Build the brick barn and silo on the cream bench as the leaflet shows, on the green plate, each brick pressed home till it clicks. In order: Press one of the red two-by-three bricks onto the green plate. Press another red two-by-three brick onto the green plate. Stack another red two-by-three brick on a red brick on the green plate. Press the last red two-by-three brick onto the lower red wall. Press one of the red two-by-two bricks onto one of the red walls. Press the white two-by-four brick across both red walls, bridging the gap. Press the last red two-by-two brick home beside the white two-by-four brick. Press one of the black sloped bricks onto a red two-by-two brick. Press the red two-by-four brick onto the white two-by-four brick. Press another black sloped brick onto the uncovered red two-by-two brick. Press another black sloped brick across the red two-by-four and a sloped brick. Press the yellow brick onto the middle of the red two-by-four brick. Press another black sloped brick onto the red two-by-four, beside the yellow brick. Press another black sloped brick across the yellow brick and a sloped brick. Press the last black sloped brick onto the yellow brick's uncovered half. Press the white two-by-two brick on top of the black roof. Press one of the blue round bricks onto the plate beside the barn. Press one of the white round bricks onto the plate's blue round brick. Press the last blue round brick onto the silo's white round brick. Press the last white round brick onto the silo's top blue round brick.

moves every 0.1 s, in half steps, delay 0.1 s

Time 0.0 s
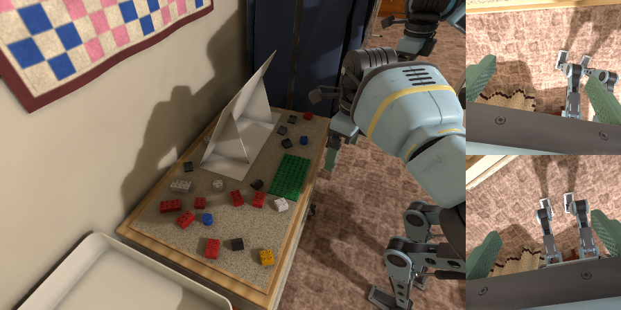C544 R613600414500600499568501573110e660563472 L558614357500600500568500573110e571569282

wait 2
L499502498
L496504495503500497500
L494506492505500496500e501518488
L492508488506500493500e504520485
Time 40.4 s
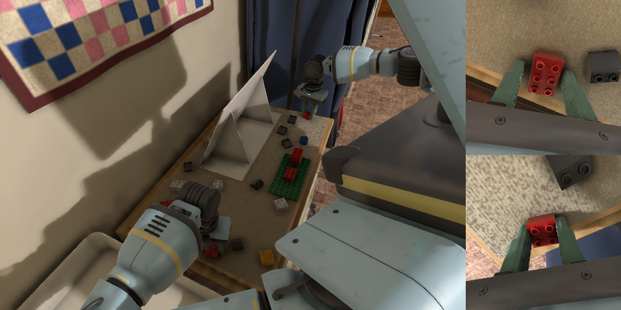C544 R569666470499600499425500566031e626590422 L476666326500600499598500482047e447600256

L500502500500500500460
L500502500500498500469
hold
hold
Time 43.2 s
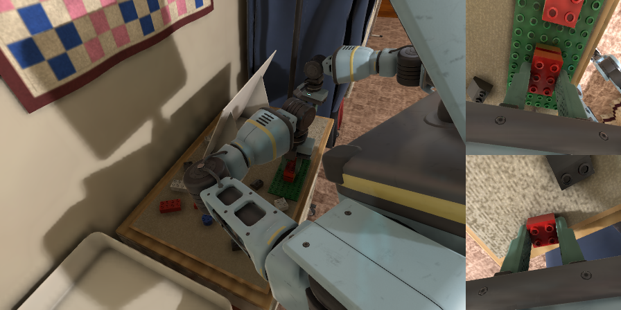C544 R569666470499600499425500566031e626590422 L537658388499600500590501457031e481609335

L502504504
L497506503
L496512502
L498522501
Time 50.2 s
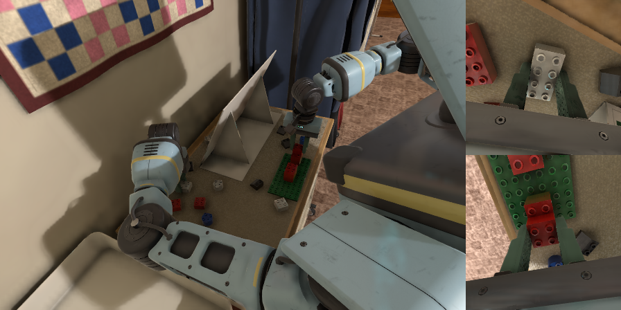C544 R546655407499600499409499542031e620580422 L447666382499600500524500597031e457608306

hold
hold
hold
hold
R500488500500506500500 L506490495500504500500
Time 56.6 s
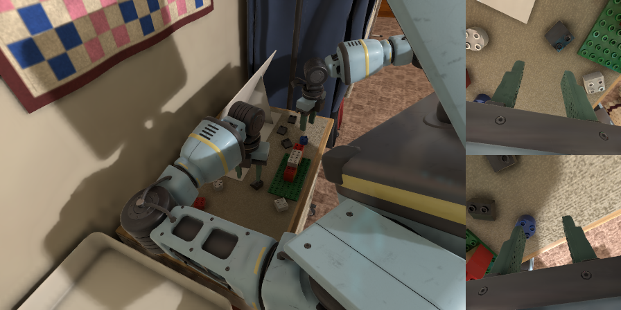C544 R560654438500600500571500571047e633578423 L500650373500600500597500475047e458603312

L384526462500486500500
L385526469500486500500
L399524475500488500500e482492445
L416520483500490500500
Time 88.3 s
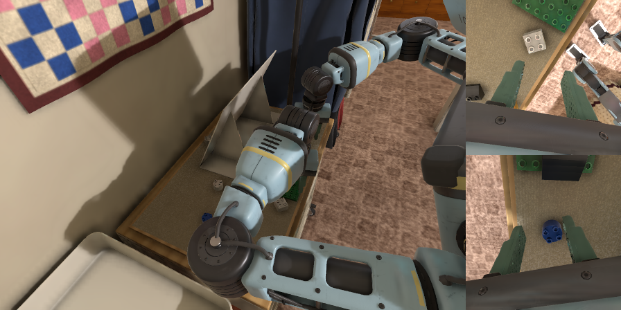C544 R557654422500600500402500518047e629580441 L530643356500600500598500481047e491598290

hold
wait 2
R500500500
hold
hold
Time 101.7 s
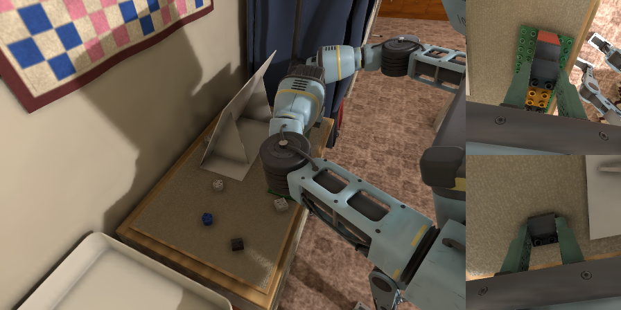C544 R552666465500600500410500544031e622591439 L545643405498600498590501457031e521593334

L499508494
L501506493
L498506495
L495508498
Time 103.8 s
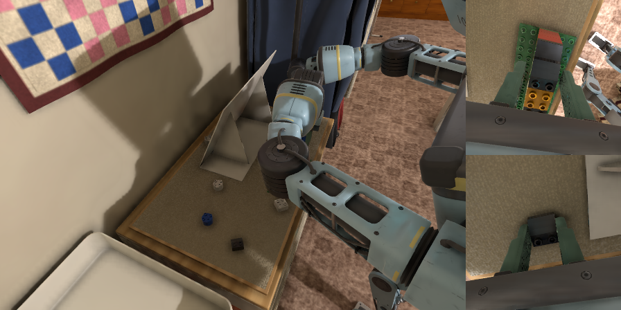C544 R552666465500600500410500544031e622591439 L545645404498600498590501456043e520595333

R483468438e501470502 L476450461502490499500e457472469
R480456412 L458450431502482499504
R480446397 L440466406500478500500
R481438395 L429486392500476500500
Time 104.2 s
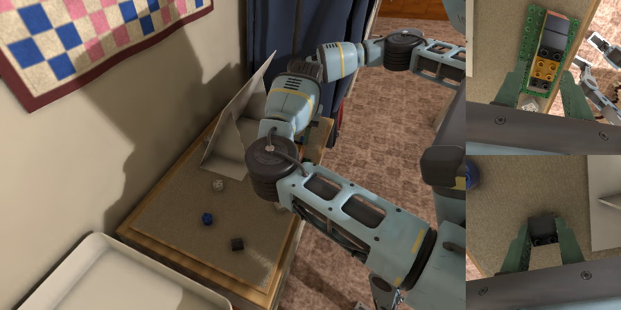C544 R549660453500600500410500544031e622585439 L540636396498600499593501464046e511590326

R483434394e486458493 L425506387499476498500
R487430394 L425518387499478498500
R492430394 L426526389499480498500e448516381
R493434393 L426532391500480500500e459512380
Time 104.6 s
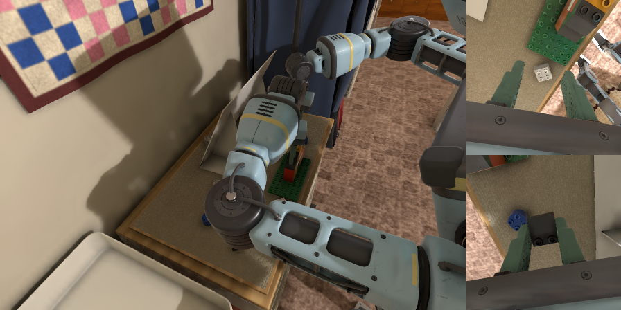C544 R545646430500600500410500544031e621577438 L524636373499600499598501480047e495593303

R491446388 L425538393500480500500
R487462388 L425546393499480498500
R483484398e454482470 L427548397499480498500
R479502415 L431552402498478501500
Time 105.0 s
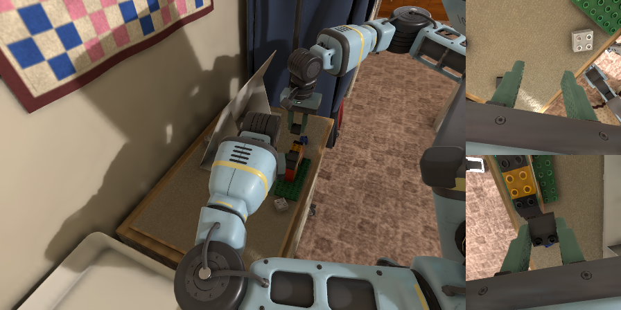C544 R543634407500600500410500544031e615570434 L508644350500600500600500495047e488597276

R483512442 L439554413498480501500
R489514466 L450550433500482500500
R494508487499500503500 L467538460502484499500
R498502496 L485528482500488500500
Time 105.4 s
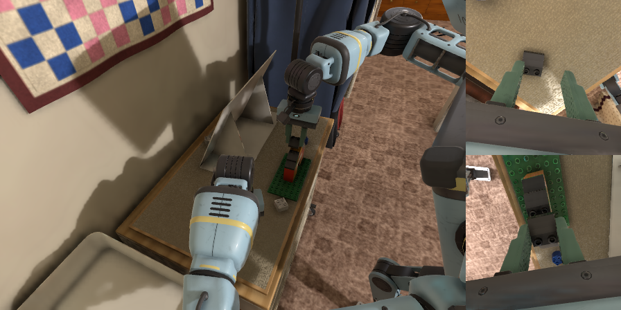C544 R539635393500600500410500544031e607570429 L494655332500600500600500509047e489600255

L496514495
L500506500500498500500
L500500500
hold
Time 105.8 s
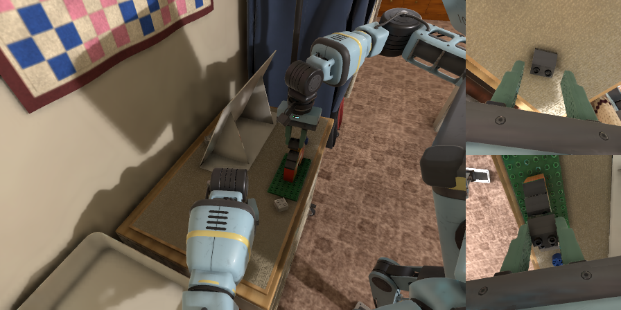C544 R539635392499600499410499544031e607570429 L492658330500600500599500515047e490601253

R500502500 L500500500
R504510500 L500510500500502500500
R506520499499500498500 L500520500499502503500
R504520500 L500530500499502503500
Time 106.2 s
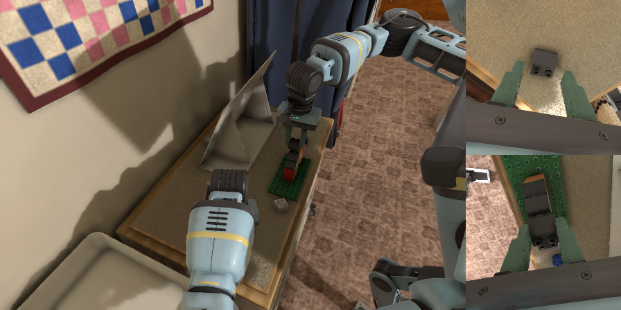C544 R539636392499600499410499544031e607570430 L492659329500600500599500515047e490601252

R500516500 L501532502e501506502
R502508499 L500524500
R504502500 L498512501500500500460
R501502502 L500506500500500500460
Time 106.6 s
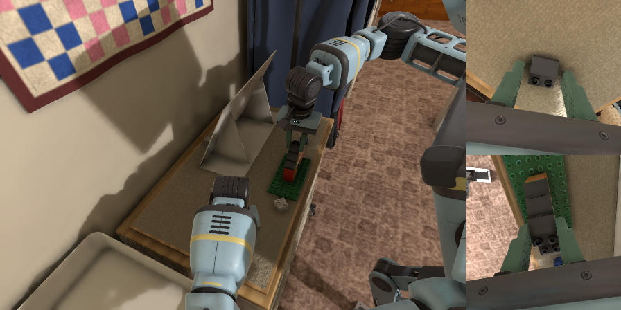C544 R540639392500600499410500544031e607572430 L493665330499600500599501514047e490603253

R497506503 L500504500500500500460
R498512501 L500502500500500500469
R500520500
R500526500
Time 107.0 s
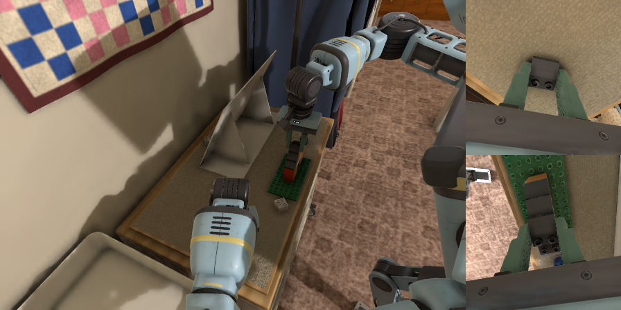C544 R540640392500600499410500544031e607572430 L492666329499600500599501514031e490603253

R500526500
R500528500
hold
hold
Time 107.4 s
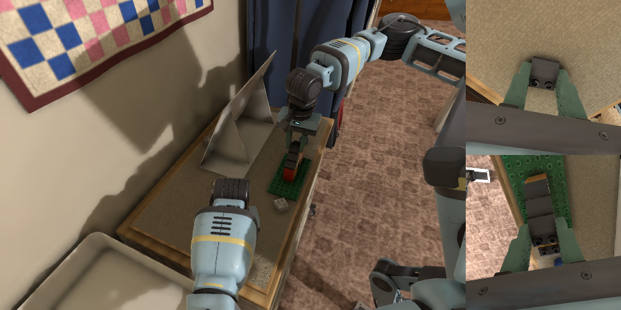C544 R540640392500600499410500544031e607573430 L493666329499600500599501514031e490603253

R500516500e500500500
R500504500499498498512
R500502500
R500498500500500500500
R500498500
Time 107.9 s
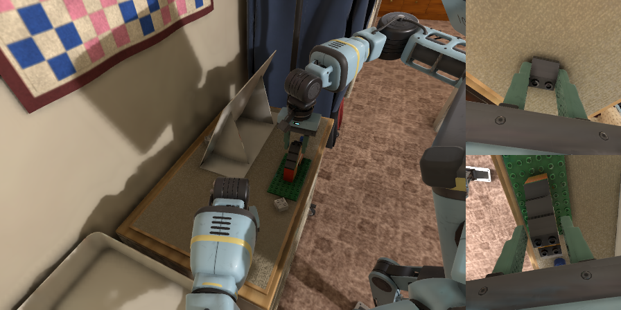C544 R540641392500600499410501543043e606572430 L493666329499600499599501514031e490603253

hold
hold
hold
R502484505 L501494506500504500500
R507468516 L503486516500508500500
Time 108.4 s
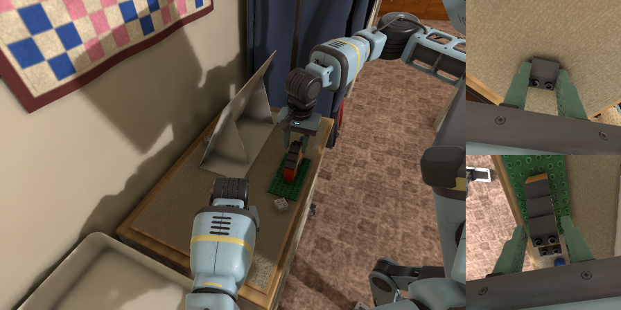C544 R540640392500600499410501544043e607572430 L493666329499600499599501514031e490603253

R521464541500502500500 L510474533500512500500
R535478563500504500504 L519464546500514500500
R548508586500508500500e565502537 L535452563500516500500
R551540598500510500500e572514538 L549444574499516498500
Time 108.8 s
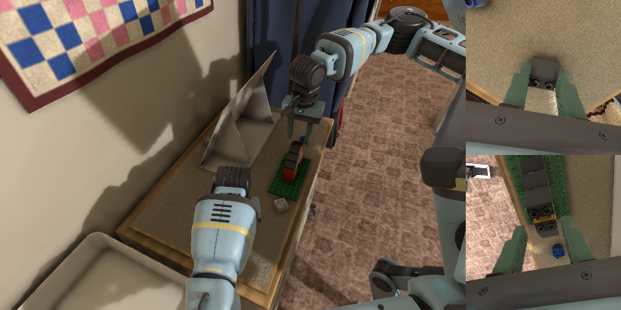C544 R544634400500600499411500545047e614570434 L495661336499600500600501506031e489603259

R547564599500510500500 L563436586499516498500
R540576594502508499500 L570432591499514498500e504474606
R530578581502506499500 L574434592500514500500e512468613
R520570563 L575438593500514500500
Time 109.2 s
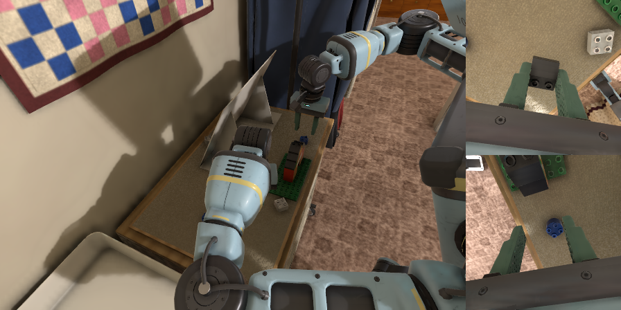C544 R553644418500600499414500551047e627575440 L506649351500600499600500495031e489599279

R511554539500502500500 L576444595500516500500
R503534521 L577444597500518500500
R501518506 L574454596500522500500
L570462598501522497500
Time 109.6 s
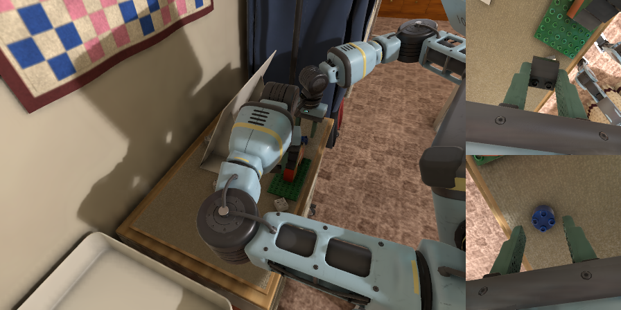C544 R557657430500600499415500553047e631582442 L522636371500600499599500484031e496593304

L563476590502522499500e560472589
L554490581502522499500
L542508569502522499500
L531524554500518500500
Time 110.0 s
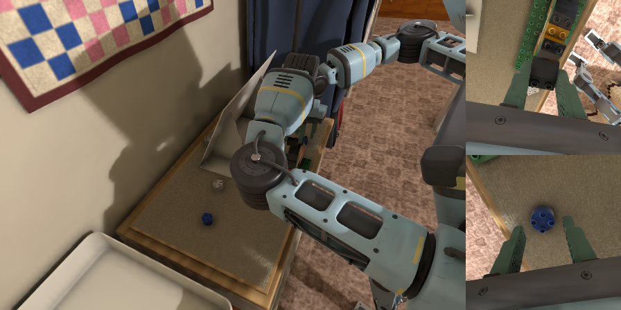C544 R557658430500600500415500553047e631582442 L537629391500600498595500468031e509587323

L519532537501512502500
L510536522503508501500
L504532509
L502522504
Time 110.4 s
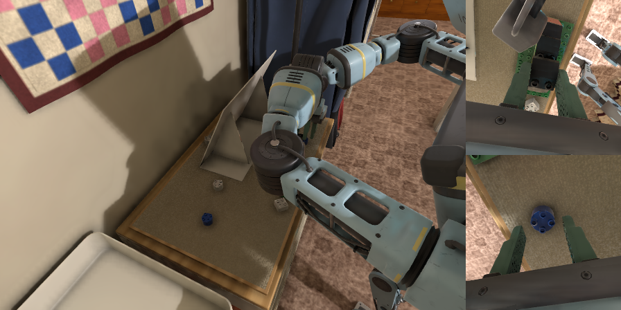C544 R557659430500600500415500553047e630582442 L543634401499600498590500457031e516590330

hold
hold
hold
R500510500 L500506496500502500500
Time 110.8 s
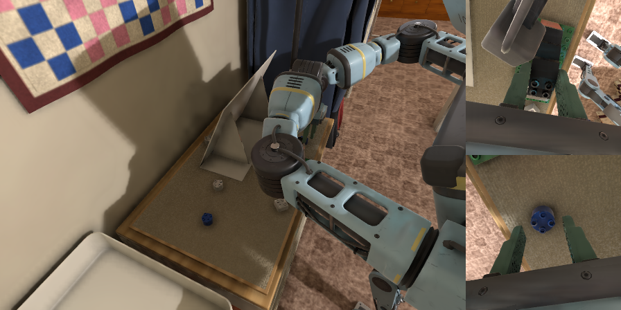C544 R557659430500600500415500553047e631582442 L543638402499600499590500456031e517591330

R502520499498500501500 L501512493500504500500
R502530499 L501512493
R501530502 L502504495
R500524500 L498504496
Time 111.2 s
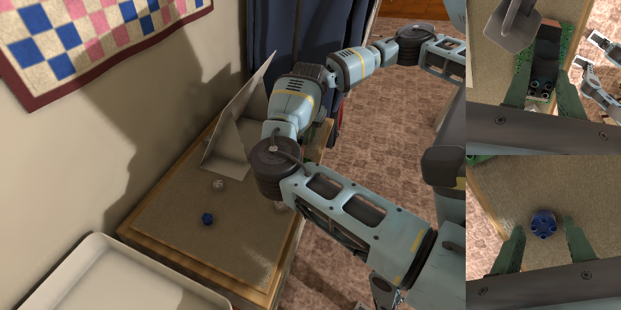C544 R557662430500600499415500553047e631584442 L543639401499600500589500454031e516592330

R500514500500500500460 L495506498
R500506500500500500460 L497514499
R500502500500500500460 L500522500
L500528500
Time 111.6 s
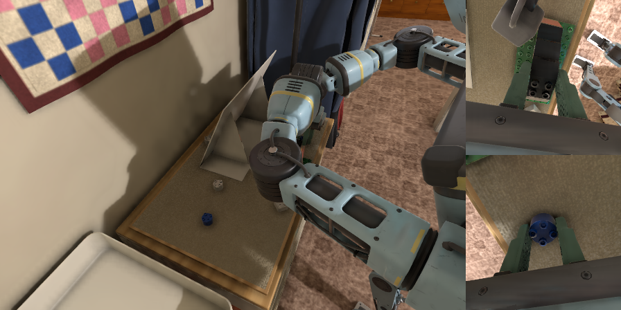C544 R557666430500600499415500553031e630586442 L543640401500600500589500455031e515593329

L500530500
hold
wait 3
R497502503
R496502506
